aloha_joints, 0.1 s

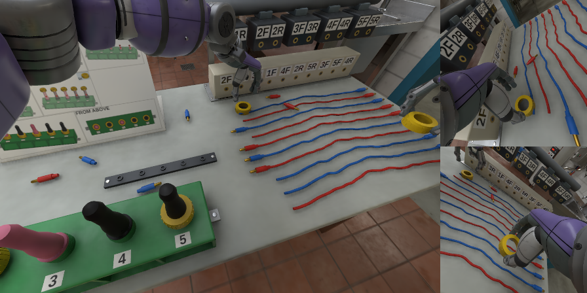R joints 140 93 -94 105 94 -65 -2, 480 -434 924, 0 0 -100, 97 25 0, 45, tips 15 16 124, 24 76 126, 6 76 125, -10 42 56. L joints 139 5 -119 58 124 -39 -10, 665 -77 867, 0 0 -100, -62 78 0, 59, tips 15 -10 124, 23 -84 125, 6 -84 125, -10 -40 66. Torso joints 291. Base. Head 0 50. Camera 198 0 1168, 64 0 -77, 0 -100 0
[2.433, 0.092, -2.083, 1.013, 2.162, -0.675, -0.172, 0.62, 0.015, -0.010, 0.124, 0.023, -0.084, 0.125, 0.006, -0.084, 0.125, -0.010, -0.040, 0.066, 2.452, 1.623, -1.635, 1.829, 1.640, -1.133, -0.044, 0.47, 0.015, 0.016, 0.124, 0.024, 0.076, 0.126, 0.006, 0.076, 0.125, -0.010, 0.042, 0.056, 0.291, 0.000, 0.000, 0.000, 0.001, 0.874]

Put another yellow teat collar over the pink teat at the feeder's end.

[2.435, 0.096, -2.085, 1.021, 2.160, -0.672, -0.169, 0.62, 0.015, -0.010, 0.124, 0.023, -0.083, 0.125, 0.006, -0.083, 0.124, -0.010, -0.041, 0.066, 2.451, 1.623, -1.635, 1.829, 1.641, -1.133, -0.044, 0.31, 0.016, 0.032, 0.121, 0.023, 0.068, 0.124, 0.006, 0.069, 0.123, -0.010, 0.041, 0.056, 0.291, 0.000, 0.000, 0.000, 0.000, 0.874]
